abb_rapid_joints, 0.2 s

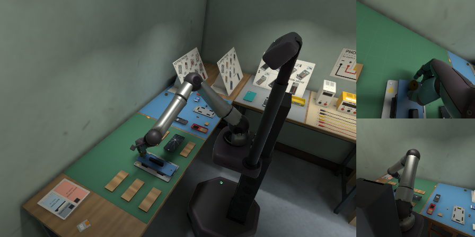R joints -9 52 52 93 -83 74 120, 516 290 49, -1 0 -100, 87 -50 -1, 20, tips 15 22 125, 15 71 126, 6 43 72, -10 40 63, -22 39 56. Torso joints 611. Base. Camera 15 1042 1012, 29 -73 -62, -91 -40 5
MoveAbsJ [-8.7,52.2,51.8,92.7,-83.5,73.7,120.2], vmax, fine, tool0;
g_MoveTo 19.9;
Set_thumb [14.9,22.4,124.6];
Set_index [14.9,71.3,125.7];
Set_middle [6.3,43.3,72.3];
Set_ring [-9.9,40.1,63.4];
Set_little [-21.6,38.9,56.3];
Set_torso [610.8];
Set_base [0.0,0.0,0.0];

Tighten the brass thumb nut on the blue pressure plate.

MoveAbsJ [2.7,49.1,56.1,103.1,-94.5,52.7,99.1], vmax, fine, tool0;
g_MoveTo 20.1;
Set_thumb [14.6,21.9,124.7];
Set_index [14.8,71.0,125.7];
Set_middle [6.3,43.3,74.2];
Set_ring [-9.9,40.2,65.6];
Set_little [-20.6,38.9,58.3];
Set_base [-0.1,0.1,0.0];
